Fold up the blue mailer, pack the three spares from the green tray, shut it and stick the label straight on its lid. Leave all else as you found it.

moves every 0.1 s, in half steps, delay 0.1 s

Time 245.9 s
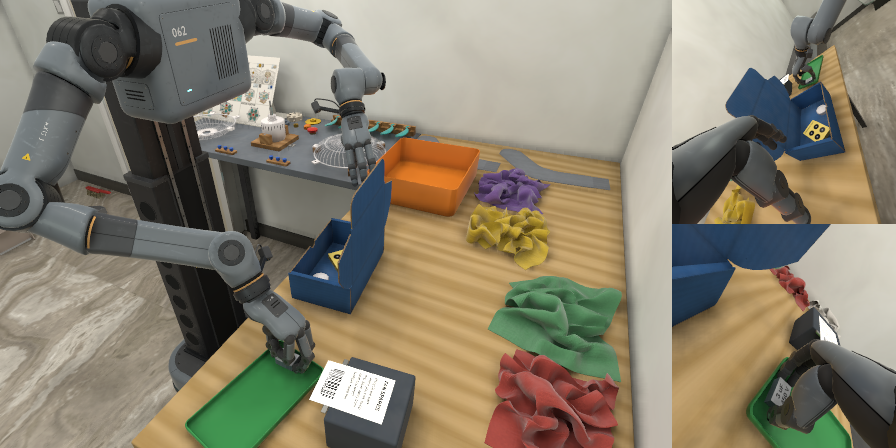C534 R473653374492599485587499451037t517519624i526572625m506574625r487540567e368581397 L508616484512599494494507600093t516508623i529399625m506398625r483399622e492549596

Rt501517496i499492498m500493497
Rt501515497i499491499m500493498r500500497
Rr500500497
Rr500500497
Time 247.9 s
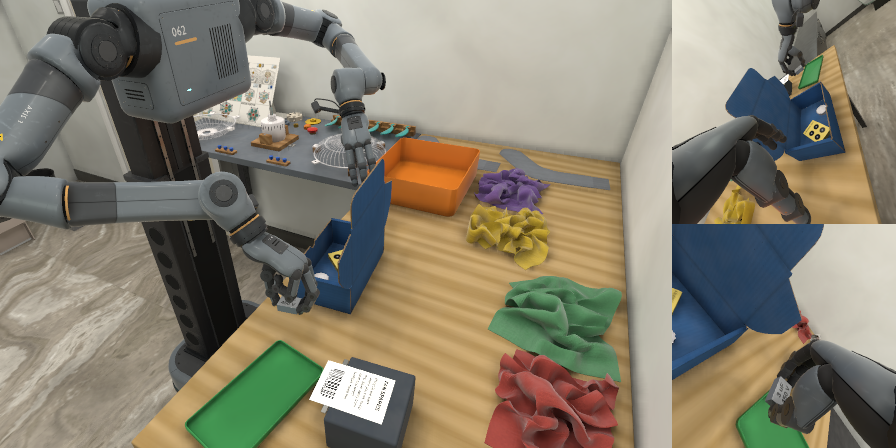C534 R476629387495598481597500475034t517522623i526572624m506572624r486542556e365569388 L508616484512599494494507600093t516508623i529399625m506398625r483399622e492549595

R513502557498464501500
R513502557497466499500
R515500556497466499500
R514502554498466501500
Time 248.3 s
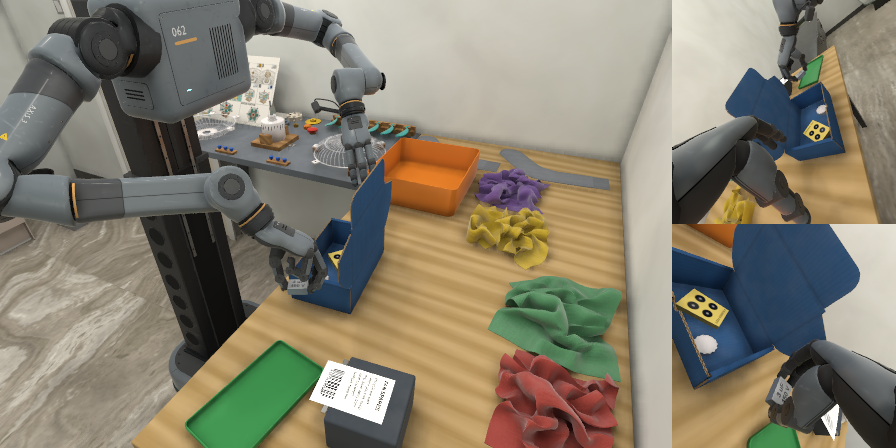C534 R479629399500598478600500501034t517522623i526572624m506572624r486542556e368568387 L508616484512599494494507600093t516508623i529399625m506398625r483399622e492549595

R514502554498464501500
R513502557498464501500
R513500557498466501500t502511498
R513500557498466501500
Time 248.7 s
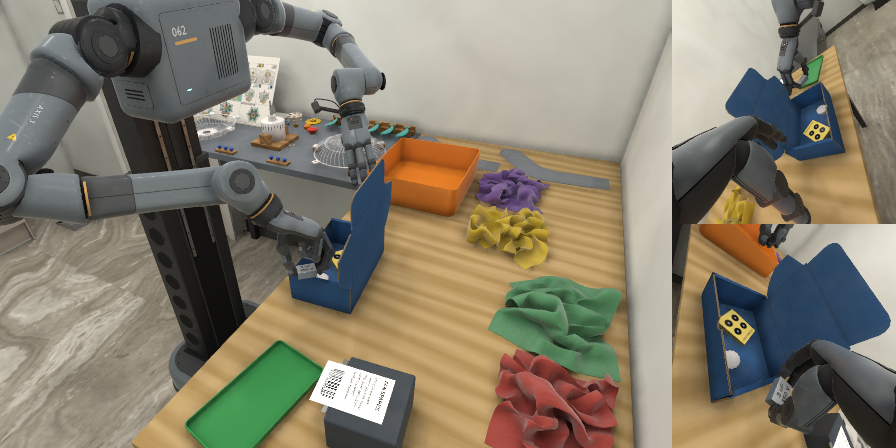C534 R482630411505597477596501528034t517522623i526572624m506572624r486542556e373568385 L508616484512599494494507600093t516508623i529399625m506398625r483399622e492549595

R512502555498466501500
R514502554498466501500
R512500551498468501500
R508500532500478500500
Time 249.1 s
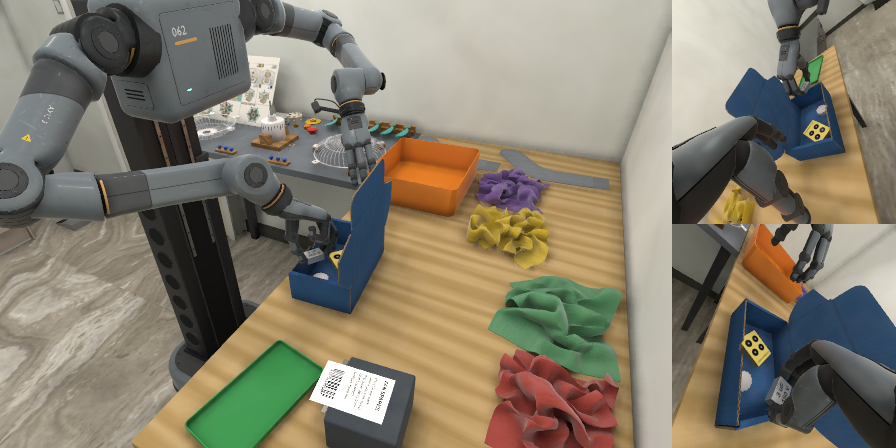C534 R485630423511597477586503552034t517522623i526572624m506572624r486542556e380568383 L508616484512599494494507600093t516508623i529399625m506398625r483399622e492549595

Rt501511498
hold
hold
hold
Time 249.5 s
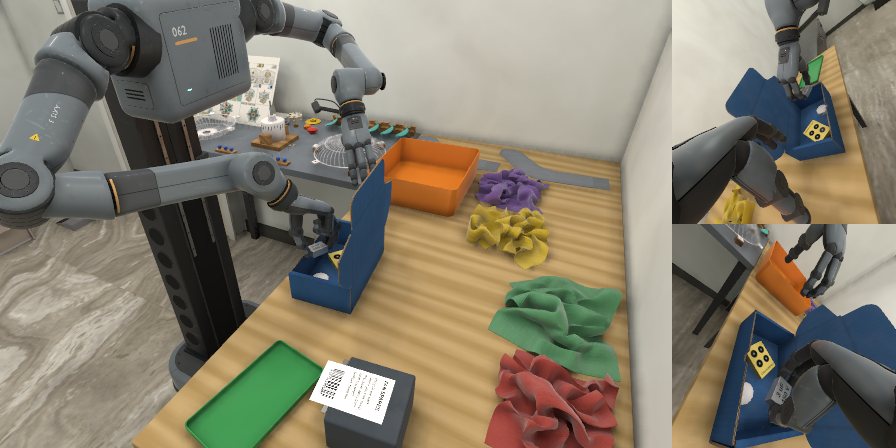C534 R486630427513597478580503560034t517522623i526572624m506572624r486542556e382568383 L508616484512599494494507600093t516508623i529399625m506398625r483399622e492549595

R513528495
R525558491
R531568490
R528566489t501512498i499493499
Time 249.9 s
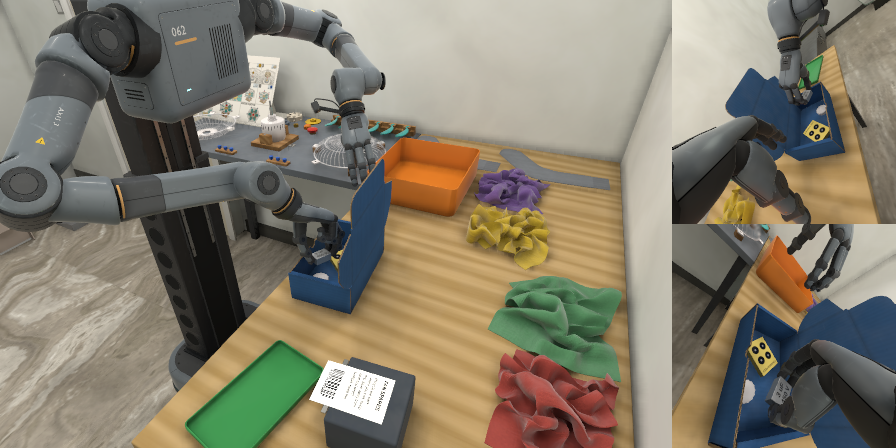C534 R489636426513597478580503560034t517522623i526572624m506572624r486542556e385571384 L508616484512599494494507600093t516508623i529399625m506398625r483399622e492549595

R522560490t501514497m500494498
R513550491t501515497i499492498
R508540493m500493498
R501528497t501512498i499493499m500495499
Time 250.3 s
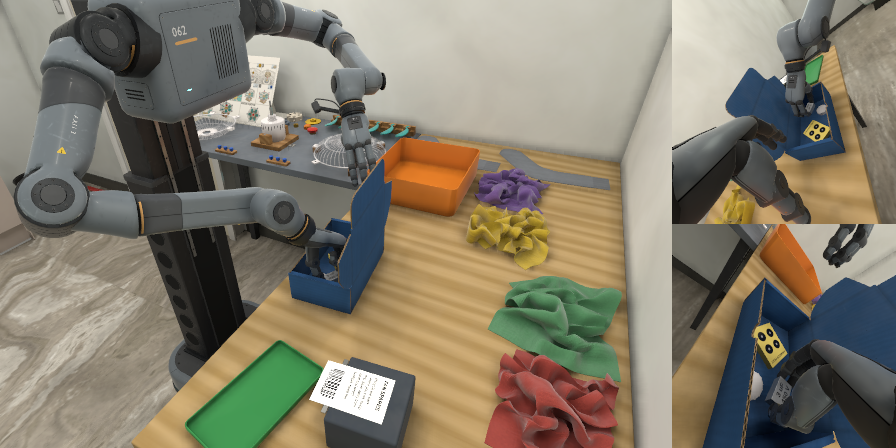C534 R494649424513597478580503560033t517522623i526572625m506572624r486542556e389576388 L508616484512599494494507600093t516508623i529399625m506398625r483399622e492549595

R500516500t501510498i500494499m500496499
hold
Rt501511498
hold
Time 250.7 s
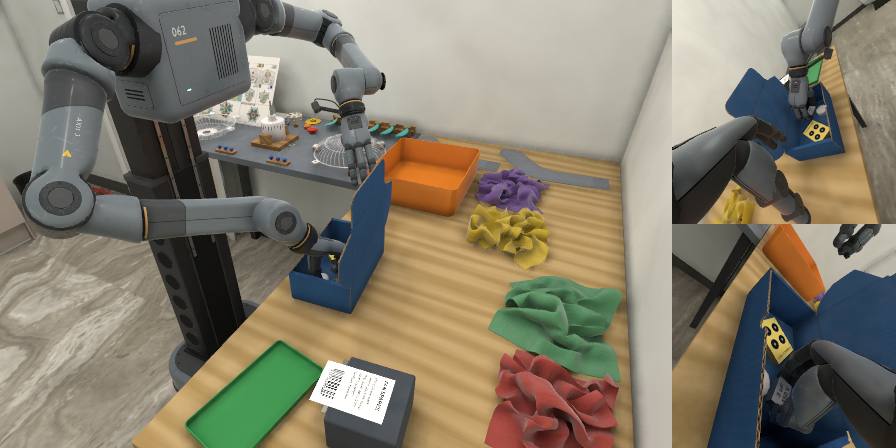C534 R494653423513597478580503560034t517521623i526571625m506572624r486542556e390578389 L508616484512599494494507600093t516508623i529399625m506398625r483399622e492549595

Rt501508499i500496499m500497499
Rt500503500i500499500m500499500
Rt500499500i500501500m500501500
Rt500499500
Rt500498500i500502500m500502500
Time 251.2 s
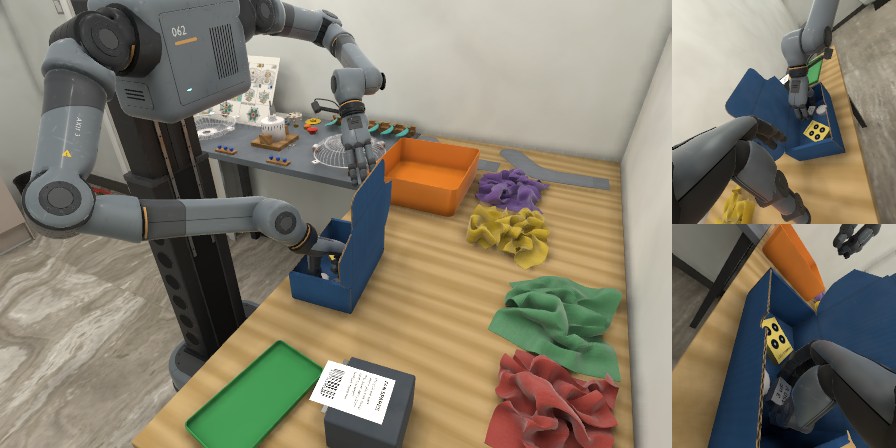C534 R494653423513597478580503560035t517520624i526572625m506572625r486542556e390578389 L508616484512599494494507600093t516508623i529399625m506398625r483399622e492549595

Rt500498500i500503500m500503500
Rt500497500i500504500m500503500
Ri500504500
Rt500499500i500504501
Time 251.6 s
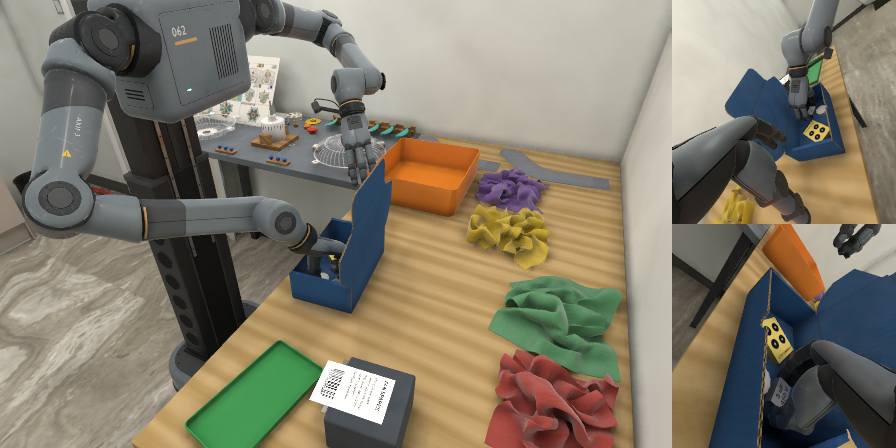C534 R494653423513597478580503559040t517518624i526573624m506575625r486542556e390578389 L508616484512599494494507600093t516508623i529399625m506398625r483399622e492549595

R500500500i500504501
hold
Ri500503500
R500502500
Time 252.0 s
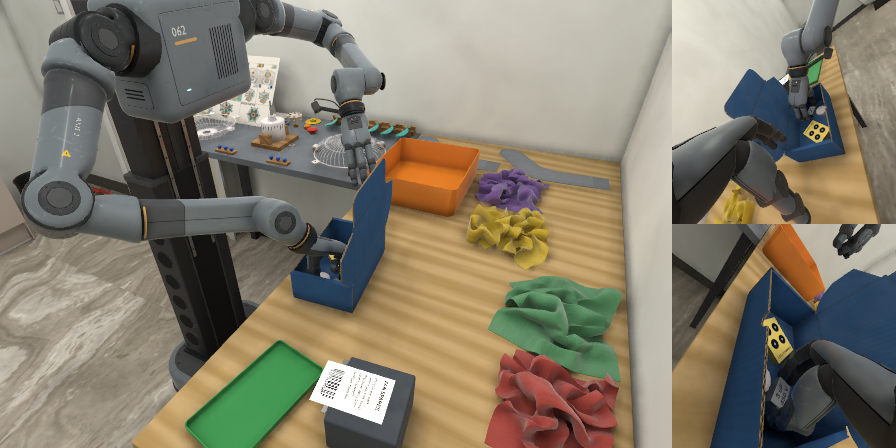C534 R494653423513597478580503560043t517517624i526576625m506576625r486542556e390578389 L508616484512599494494507600093t516508623i529399625m506398625r483399622e492549595

hold
hold
R496472502
R490444503
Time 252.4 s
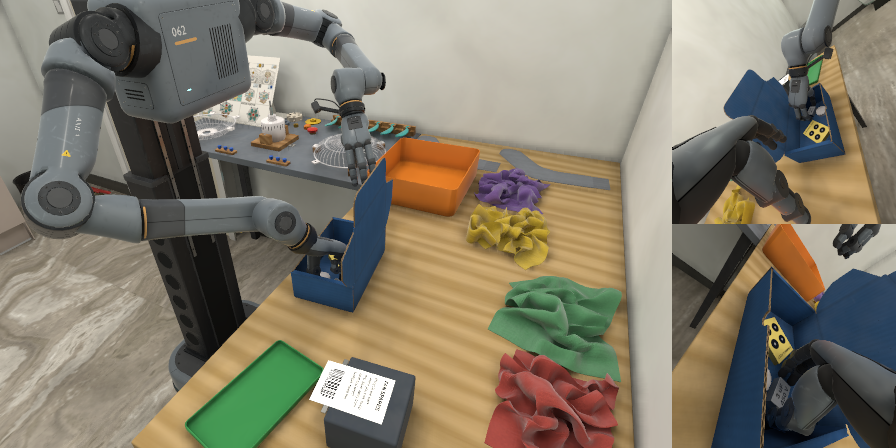C534 R494653423513597478580503559044t517517624i526578625m506576625r486542556e390578389 L508616484512599494494507600093t516508623i529399625m506398625r483399622e492549595

R481426508i500499500m500501500r500499504
R470420512r500498506
R462416509r500497507e470452471
R460416501503500501500i500499500r500499506
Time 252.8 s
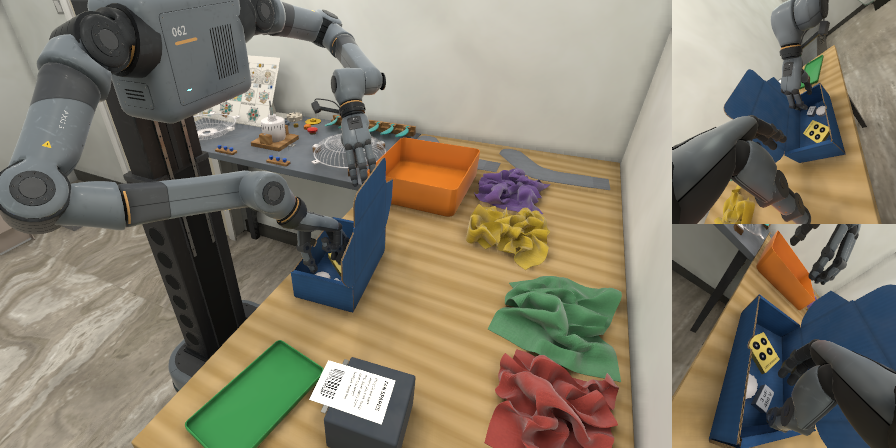C534 R489636425513597478580503560044t517517624i526578625m506577625r487541561e385572385 L508616484511599494494507600093t516508623i529399625m506398625r483399622e492549596

R459416484510498501500r500500505
R460420472514498501500
R474448478510498501500
hold
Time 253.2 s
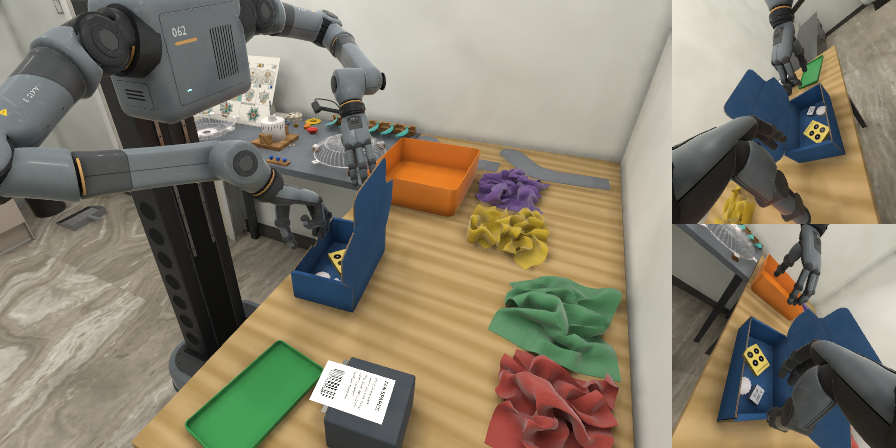C534 R480619422513598484580499560044t517517624i526577625m506577625r487540566e377555378 L508616484512599494494507600093t516508623i529399625m506398625r483399622e492549596

hold
hold
R500500500
hold
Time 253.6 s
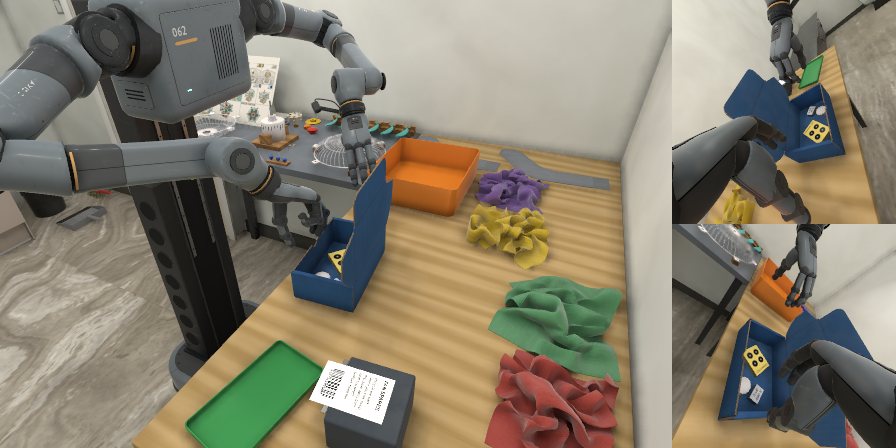C534 R480618422513598485579499561044t517517624i526577625m506577625r487540566e376552377 L508616484511599494494507600093t516508623i529399625m506398625r483399622e492549596

Rt500497501i500504501m500502501r500500501
Rt500488501i501513501m500509501r500499513
Rt500478500i502523500m500520501r500513540
Rt500475498i502523498m500525500r497542553
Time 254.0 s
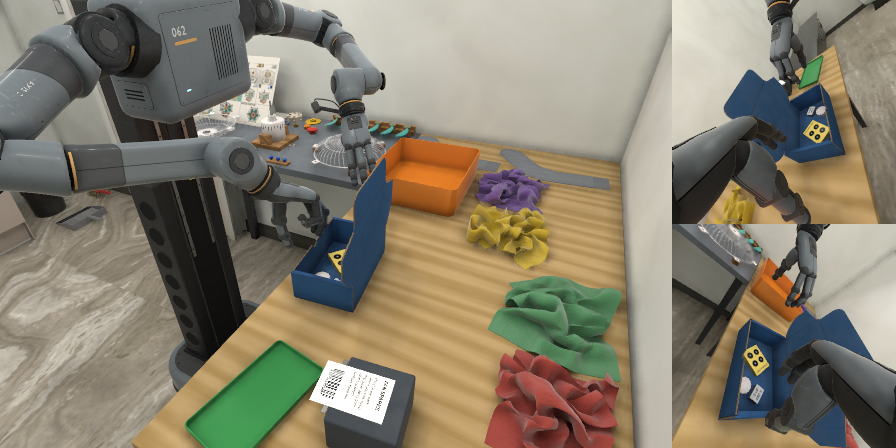C534 R480618422513598485579499561057t516510625i527585626m506582626r487539574e376552377 L508616484512599494494507600093t516508623i529399625m506398625r483399622e492549596

Rt500481497i501514498m500521499r495567539
Ri501508498r496551517
Rm500505499r498526501
Rr499510498
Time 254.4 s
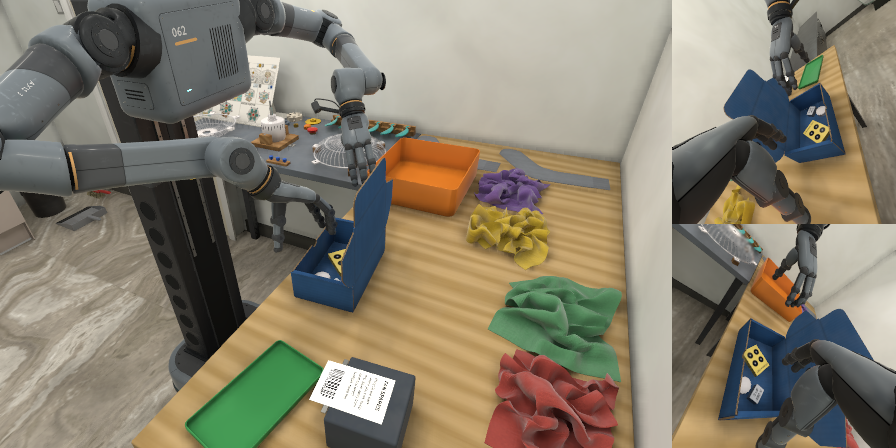C534 R480618422513598485579499561096t516488622i529605624m506606625r483600623e376552377 L508616484512599494494507600093t516508623i529399625m506398625r483399622e492549596

hold
hold
hold
Rr500501500
B495500500
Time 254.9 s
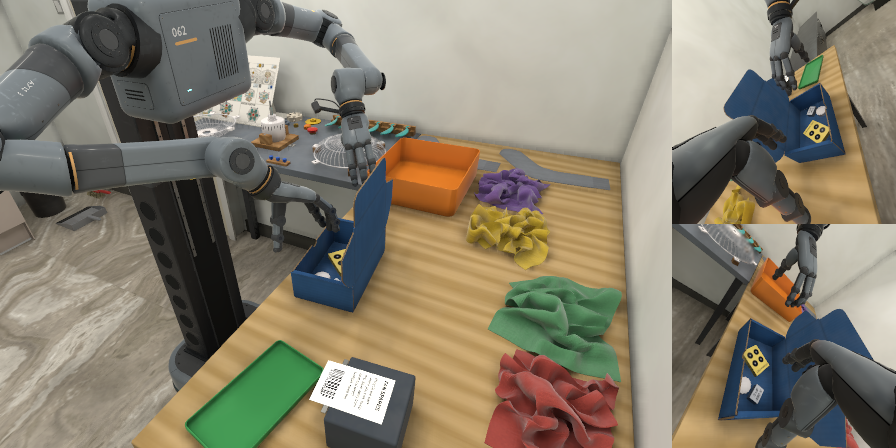C534 R480618422513598485579499561096t516487622i529606623m506607625r482606621e376552377 L508616484512599494494507600093t516508623i529399625m506398625r483399622e492549596

B482500500
B468500500
B461500499
B467500499
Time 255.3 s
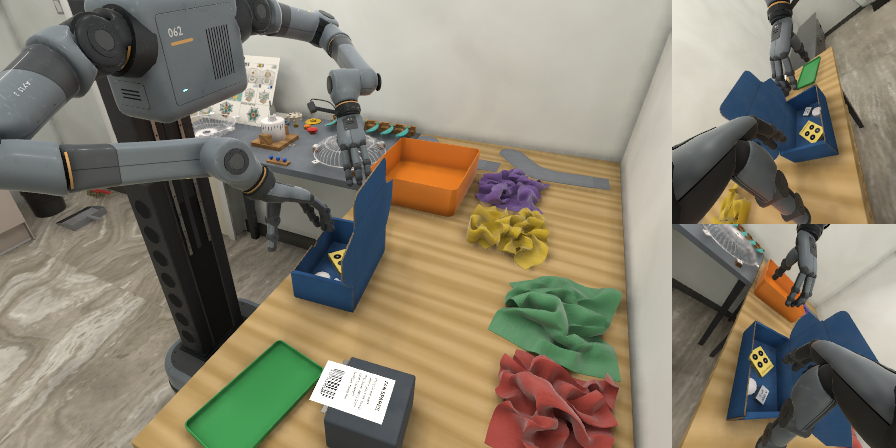C534 R475619424512598486579499561096t516487622i529606623m506607625r482607621e370552380 L503617486511599494494506600093t516508623i529399625m506398625r483399622e485549599

B481500499
hold
hold
hold
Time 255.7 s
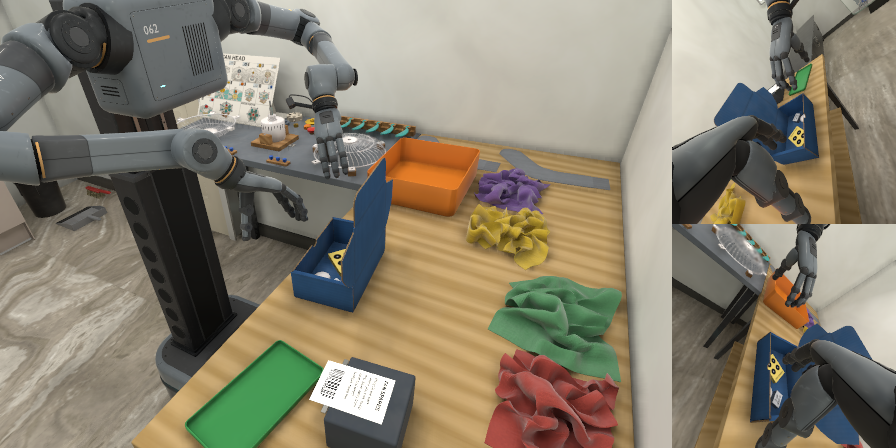C534 R463617431514598485580498561096t516487622i529606623m506607625r482607621e361552385 L492616492512599493494507600093t516508623i529399625m506398625r483399622e477549604

hold
hold
hold
hold
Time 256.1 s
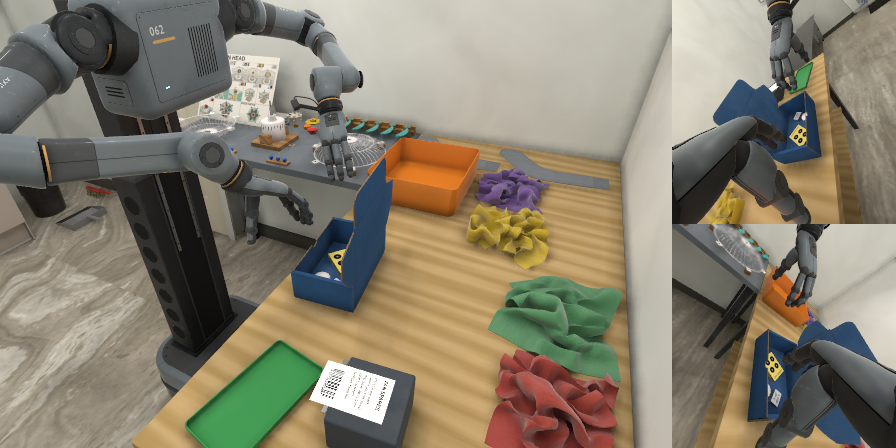C534 R465618430513598485580499560096t516487622i529606623m506607625r482607621e361552385 L493616491512599494494507600093t516508623i529399625m506398625r483399622e478549603

hold
hold
hold
hold
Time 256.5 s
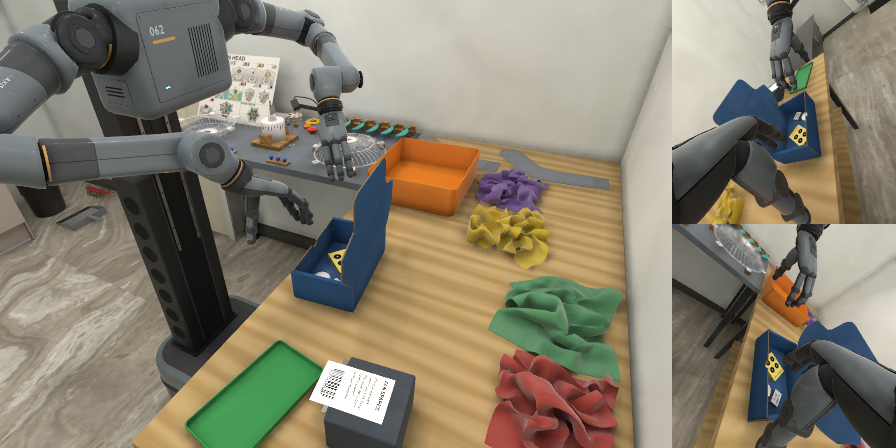C534 R466619429513598485580499560096t516487622i529606623m506607625r482607621e361552385 L494617491511599494494507600093t516508623i529399625m506398625r483399622e478549603

hold
hold
hold
hold
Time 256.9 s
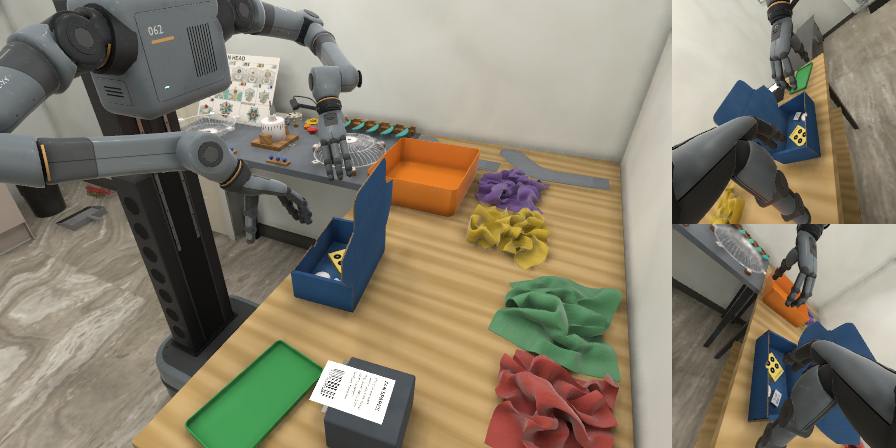C534 R465618430513598485580499561096t516487622i529606623m506607625r482607621e361552385 L494616491512599494494507600093t516508623i529399625m506398625r483399622e478549603

hold
hold
hold
hold
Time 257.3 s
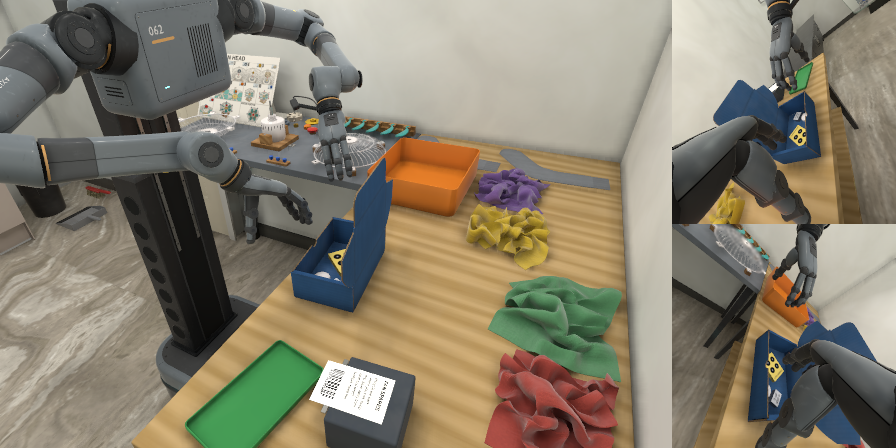C534 R465618430513598485580499561096t516487622i529606623m506607625r482607621e361552385 L494616491512599494494507600093t516508623i529399625m506398625r483399622e478549603

hold
hold
hold
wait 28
L498496496497502499500
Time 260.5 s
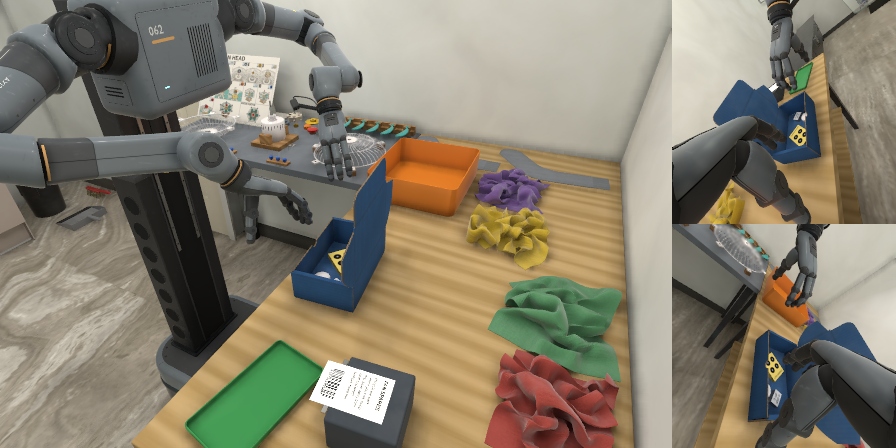C534 R465618430513598485580499561096t516487622i529606623m506607625r482607621e361552385 L494616491512599494494507600093t516508623i529399625m506398625r483399622e478549603

L494490489496504500500
L490482482491508500500
L487474475488512500500
L483466468483514498500
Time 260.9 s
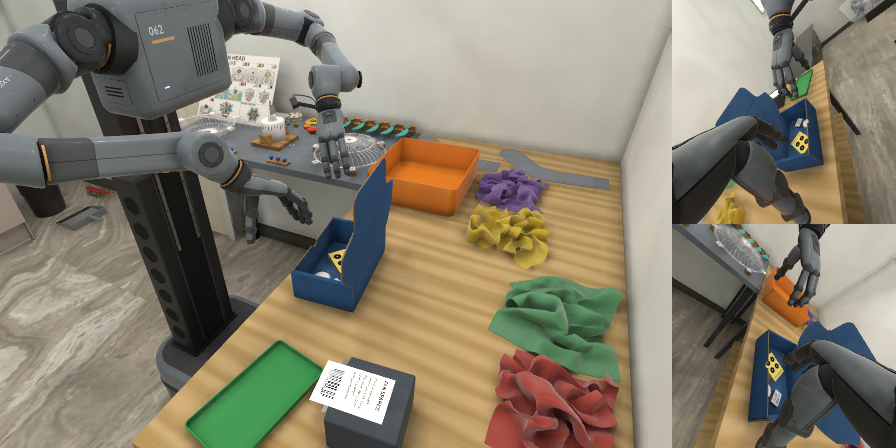C534 R465618430513598485580499561096t516487622i529606623m506607625r482607621e361552385 L492613488511599488498512599093t516508623i529399625m506398625r483399622e478550603

L482456462480514497500
L482448459476516497500
L485438456472516495500e504502495
L486430453468516492500e504502495
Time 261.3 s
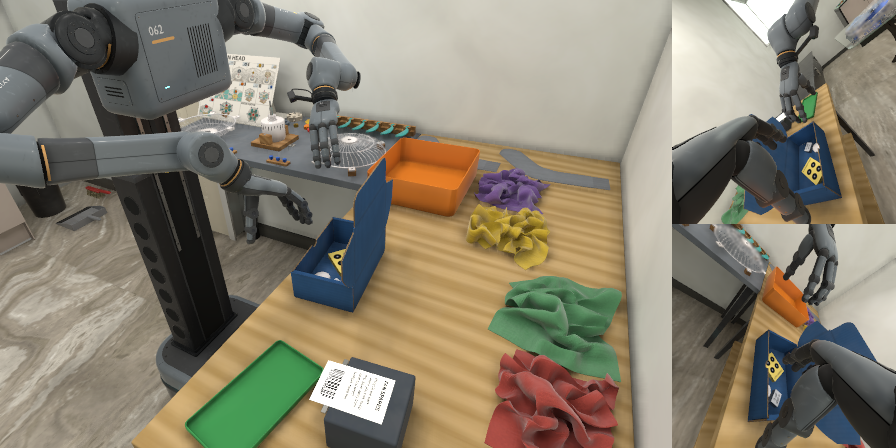C534 R465618429513598485580499561096t516487622i529606623m506607625r482607621e361552385 L488603480511595471510528596093t516508623i529399625m506398625r483399622e478551602

L489420451466514491500e503508494
L496414452462510489500e503510494
L504408457461506487500e503510494
L513404461462502484500e503510494
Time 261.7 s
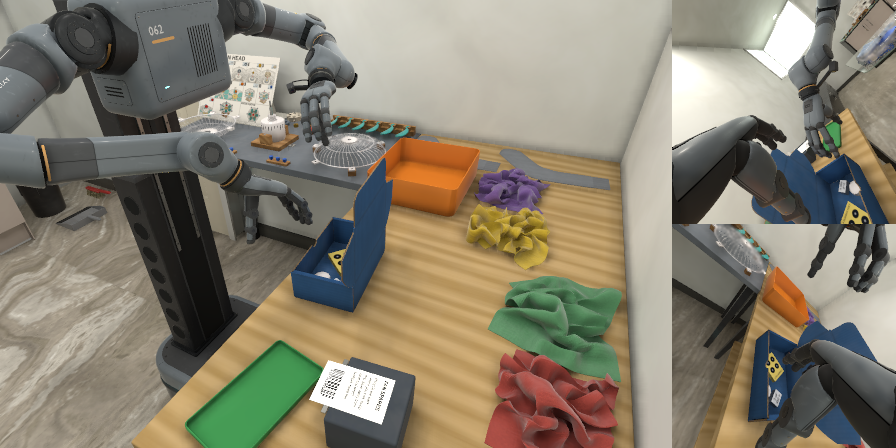C534 R465618430513598485580499561096t516487622i529606623m506607625r482607621e361552385 L487585468514583446521550584093t516508623i529399625m506398625r483399622e479552601

L525402466462496484500e502512492
L535406472464490483500e501514490
L545412478470484482500e505516488
L554422486474478482500e505516488
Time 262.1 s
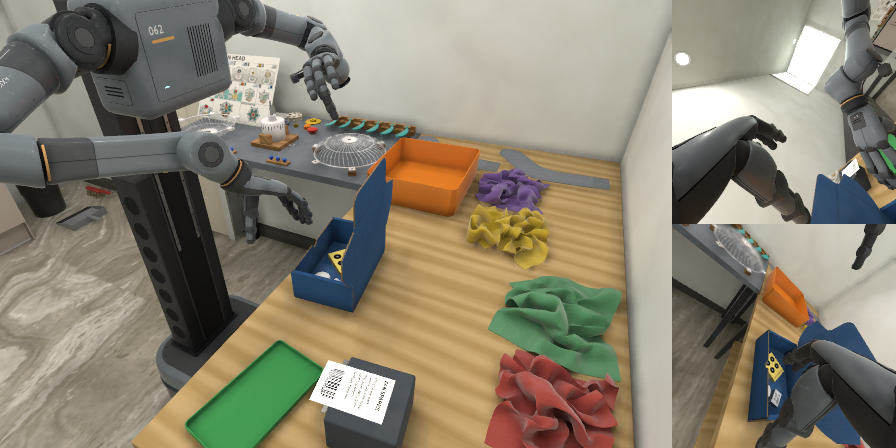C534 R465618429513598485580499561096t516487622i529606623m506607625r482607621e361552385 L493563461525564427525568568093t516508623i529399625m506398625r483399622e480553600

L562432493480474484500e503516489
L568450499488472486500e503514489
L571474505500470487500e505514488
L566490507508472489500e504516486
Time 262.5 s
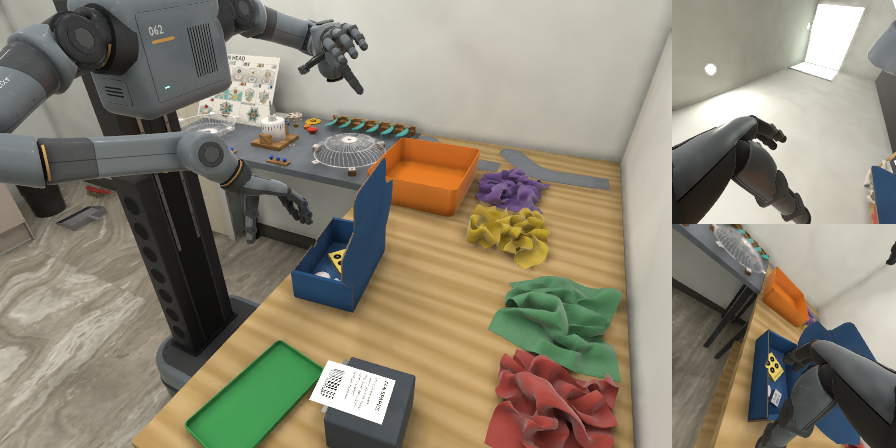C534 R465618429513598485580499561096t516487622i529606623m506607625r482607621e361552385 L508549459546551427521574564093t516508623i529399625m506398625r483399622e482556597

L556510511519476492500e504514486
L548530513527480495500e504514486
L538546516534486495500e505512488
L528556519538492495500e503510489
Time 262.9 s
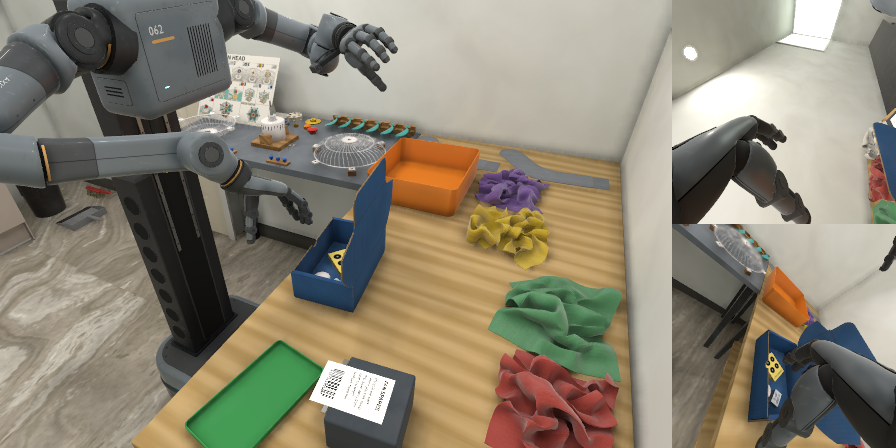C534 R465618430513598485580499561096t516487622i529606623m506607625r482607621e361552385 L521553462559557443513562577093t516508623i529399625m506398625r483399622e483558594

L520566521543500495500e501510493
L512570523544508497500e499510494
L507572526542514498500e498508496
L501570527540520499500e497506499
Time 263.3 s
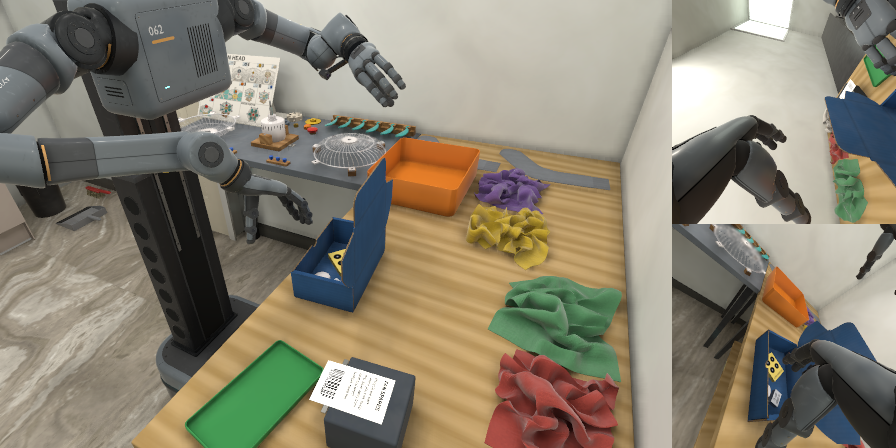C534 R465618429513598485580499561096t516487622i529606623m506607625r482607621e361552385 L525568467561570462517535592093t516508623i529399625m506398625r483399622e483560593

L491566525537526500500e497506499
L483558523532530501500e497506499
L477552521528532501500e497506499
L471546518523536501500e496506500
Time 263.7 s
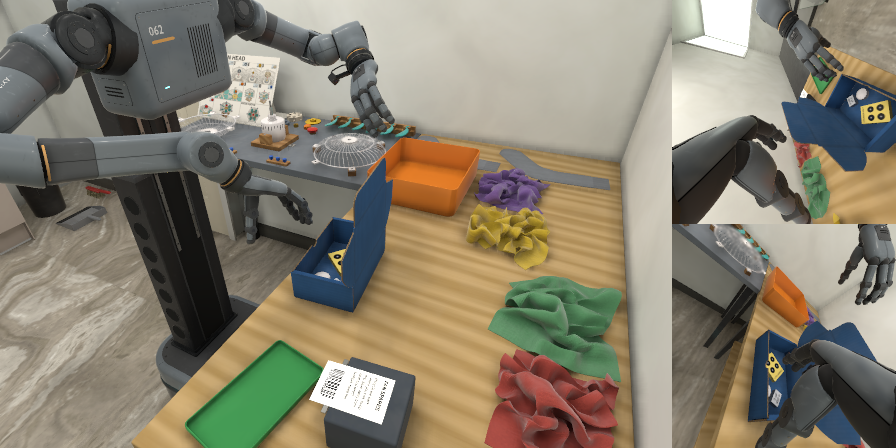C534 R465618430513598485580499561096t516487622i529606623m506607625r482607621e361552385 L522582473555578469536511593093t516508623i529399625m506398625r483399622e482562593

L467540515519538501500e497506499
L464532513513536502500e496506500
L465526510509536504500e497506499
L465520508506534503500e499504498
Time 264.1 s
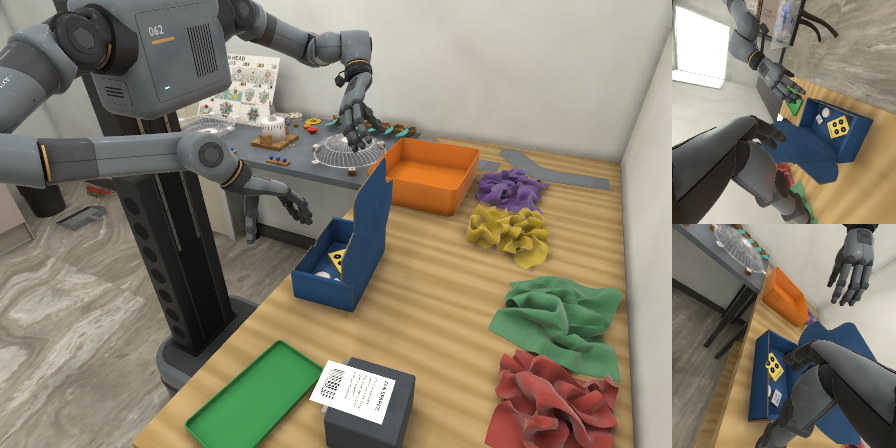C534 R465618430513598485580499561096t516487622i529606623m506607625r482607621e361552385 L515590476546582465560501580093t516508623i529399625m506398625r483399622e481563593

L467514507504530503500e499504498
L469510506501528502500e497502499
L472508504501524502500e499502498
L479506503499518503500
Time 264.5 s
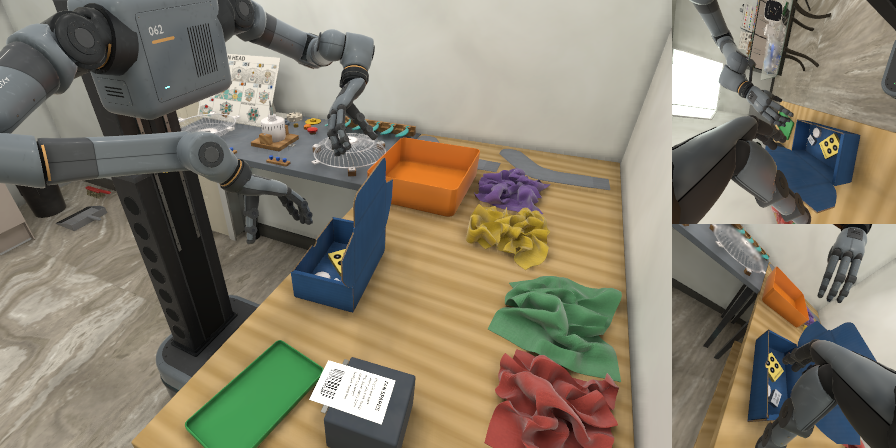C534 R465618429513598485580499561096t516487622i529606623m506607625r482607621e361552385 L507593477536583457577500564093t516508623i529399625m506398625r483399622e480564593

L483504502499514503500
L489502501498510501500
L494500501500506500500
hold
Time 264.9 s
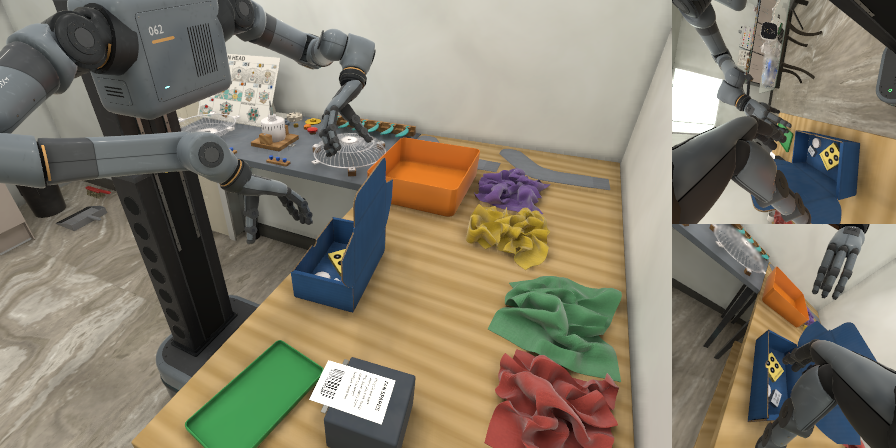C534 R465618430513598485580499561096t516487622i529606623m506607625r482607621e361552385 L504594477531583453582501557093t516508623i529399625m506398625r483399622e480565593

hold
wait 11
R509492491497486495500t500504502i500499501m500499500r500499500 L503504494
R518486483497474490500t500505502i500499500m500500499r500495500 L505506488
R523484479496470489500t500509503i500497501m500499500 L506508485
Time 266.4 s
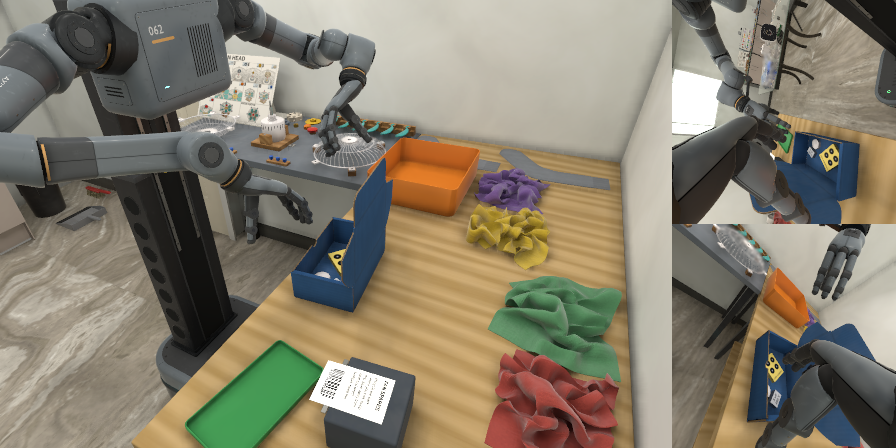C534 R466618429515598485577498564096t516488622i529606623m506607625r482607621e362550384 L504595477531583453583501556093t516508623i529399625m506398625r483399622e480565592

R523484479496468489500t500502501i500497501m500498500r500498500 L507508487
R521482480496468489500t500501500i500495501r500499500 L507506487
R521482480496470489500t500505501i499493502m500497501 L505506488
R520484478494470489500t500498499i500499500m500499500 L505508488
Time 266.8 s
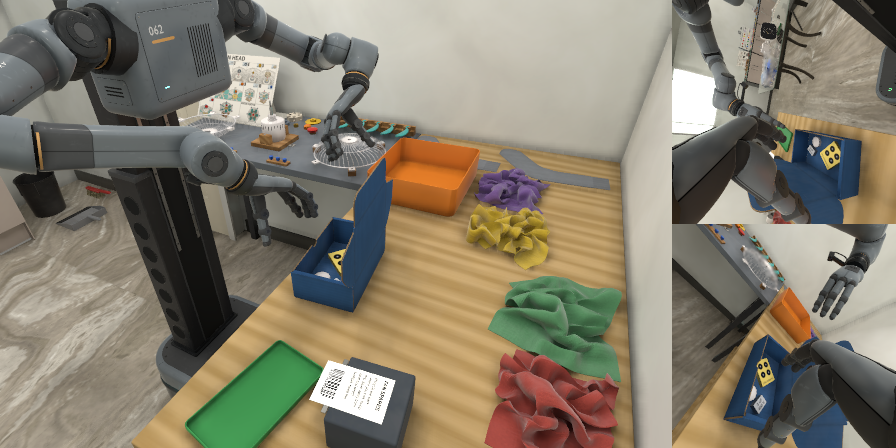C534 R471614424527595487559494580094t516493624i529602625m506605625r482603621e366542381 L505596474531583453583501556093t516508623i529399625m506398625r483399622e482566589

R520484478494468489500t500503501i500498501m500498500 L505508488
R522484477496468489500t500507502i500496501m500497500 L504508486
R523484479496470489500t501511502i500494501 L506508485
R521484480496468489500t500495499i500503499m500499500 L507506487
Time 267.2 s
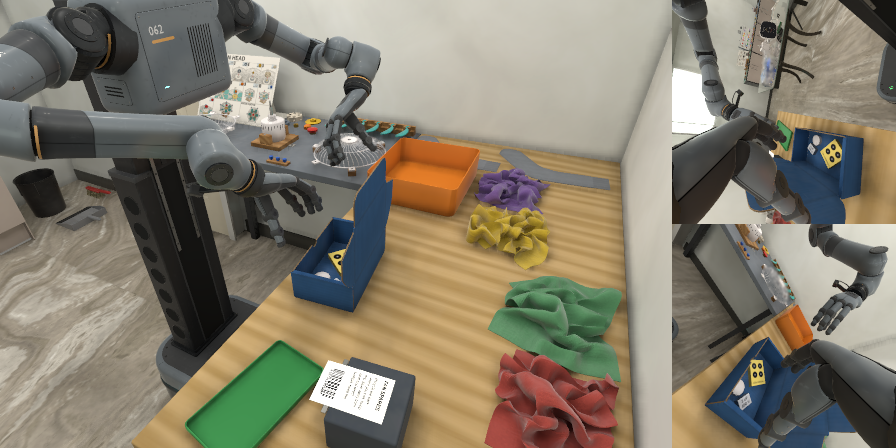C534 R476610420538592491539493592087t517497625i528598626m506602625r482602621e369538380 L506598471531583453583501556093t516508623i529399625m506398625r483399622e483567587

R521482480494468489500 L505506488
R523482479494468489500 L504508486
R523484479496468489500 L506508485
R523484479496468489500 L507506487
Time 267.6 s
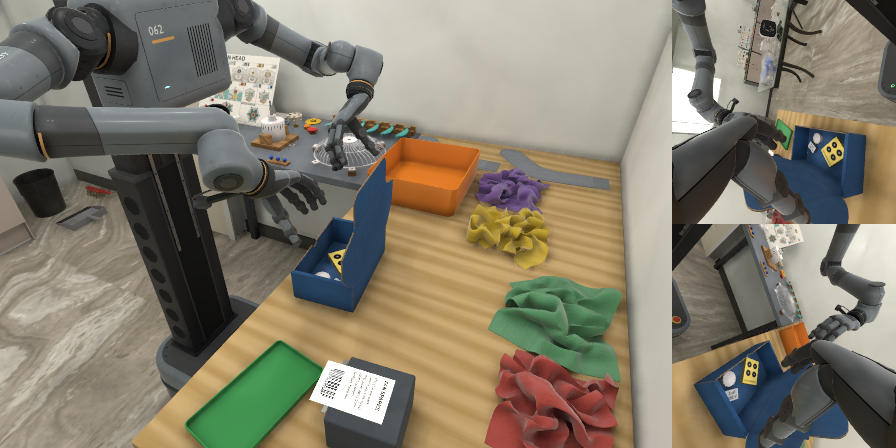C534 R481606415547588497515495599091t517493624i529601625m506601625r482602621e373540380 L508600468531583453583501556093t516508623i529399625m506398625r483399622e484569584

R522484477494470489500 L505506488
R522484477494470489500 L505508488
R521484480497472490500 L505506488
R514492488499482494500 L502504492
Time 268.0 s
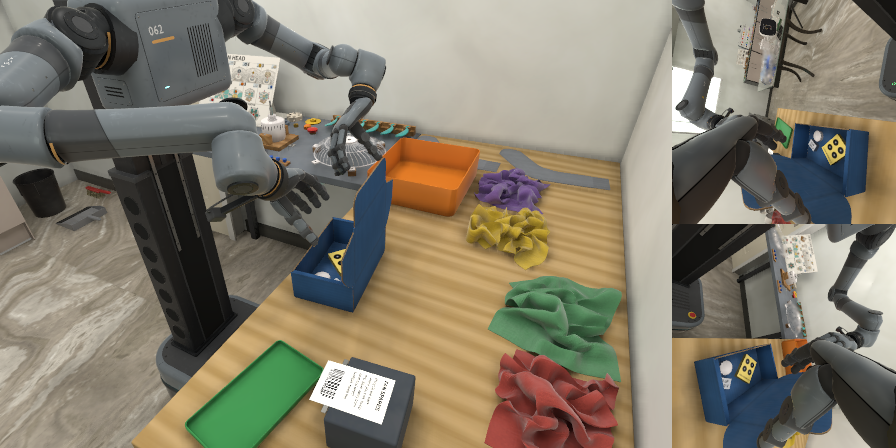C534 R486603411554584506491498600093t516492623i529601625m506601625r482602621e379544380 L509601465531583453583501556093t516508623i529399625m506398625r483399622e485570581

L501502497
hold
hold
hold
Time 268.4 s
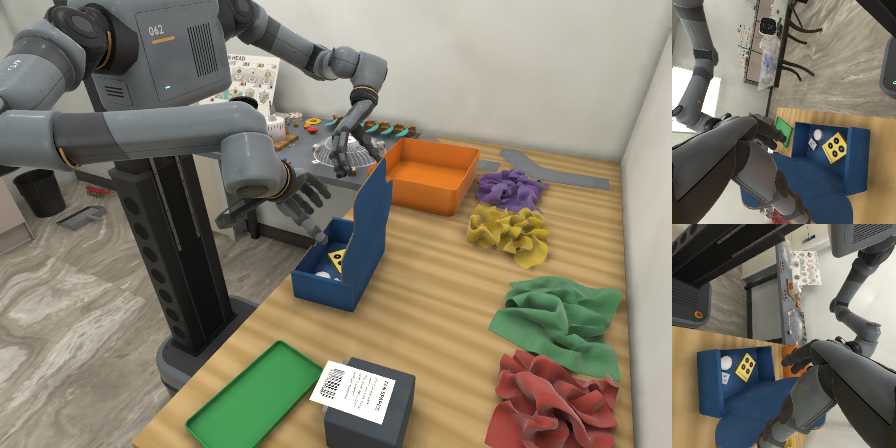C534 R488602409555583511483499599093t516492623i529601625m506601625r482602621e382545381 L509602464531583453583501556093t516508623i529399625m506398625r483399622e486570580

hold
hold
R497500499
hold
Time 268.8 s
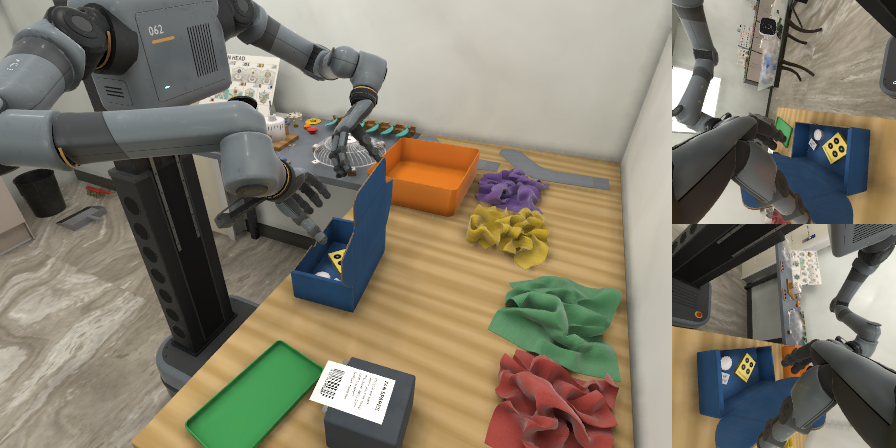C534 R488602409555583510483499599093t516492623i529601625m506601625r482602621e382545381 L509602464531583453583501556093t516508623i529399625m506398625r483399622e486570580

hold
hold
hold
R544500497 L535500472
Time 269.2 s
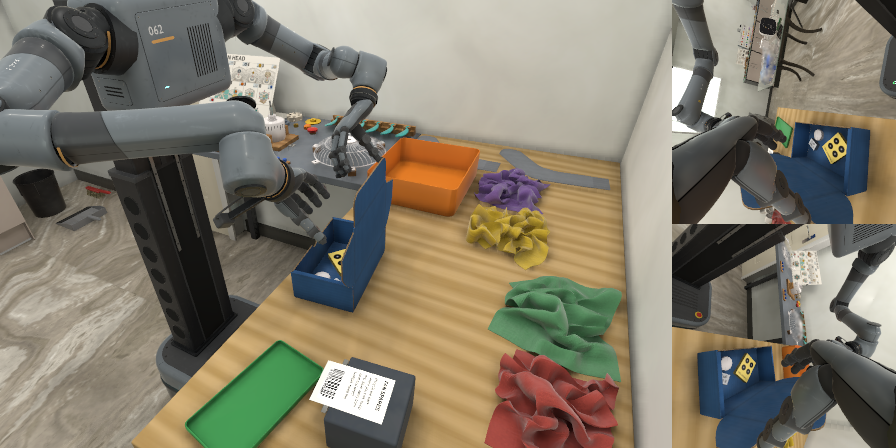C534 R488601409555583510483499599093t516492623i529601625m506601625r482602621e381545380 L509602464531583453583501556093t516508623i529399625m506398625r483399622e486570580

R581504494e579520511 L564502447
R574526494500502500500e567520514 L558524452500498500500
R540550494498504501500e534524513 L533548473499496498500
R510560501499506498500e512524509 L509560491499494498500
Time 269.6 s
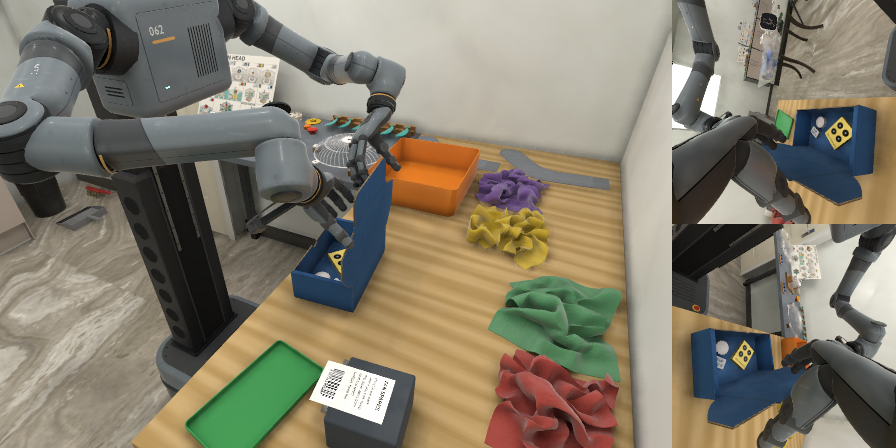C534 R501606408555583510484498599093t516492623i529601625m506601625r482602621e393549382 L520606455531583454582501557093t516508623i529399625m506398625r483399622e490571570

R494558506499506498500t500504500i500497500m500498500r500497500e500524509 L494558501499494498500t500499500i500503500m500503500r500501499
R491540505499512498500t500505501i500498500m500499500r500496500 L491540505499488498500i500502500m500501500r500503499
R495520503499518498500t500511502i500495501m500497500r501494500 L495522503500482500500t501491502i500505501m500503500r501506500
R495510503500520500500t501512502i500495501m500497500 L495512503500480500500t501488503i500505501m500502500
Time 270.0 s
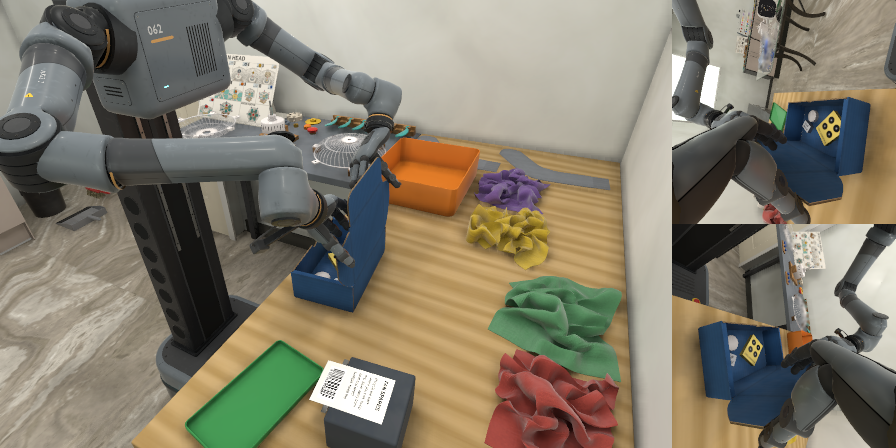C534 R501616409556582505492499600088t516495624i528599625m506600625r483599621e394554384 L519616455535583456578500562092t515509623i528401625m506400625r483400621e487575569

R495504503501522502500t502513502i500494501m500496500r500496500 L495508503500478500500t502487503i500506501m500503500
R491504505501522502500t502511501i500495501m500497500r500496500 L492508502500476500500t502488503i500505501
R491504505500522500500t502511501i500495500m500497500r500495500 L492508502500476500500t503489501i500505500m500504500r501506500
R494502506500524500500t502509500i500496500m500497500 L492506502500476500500t503490501i500504500r501507500
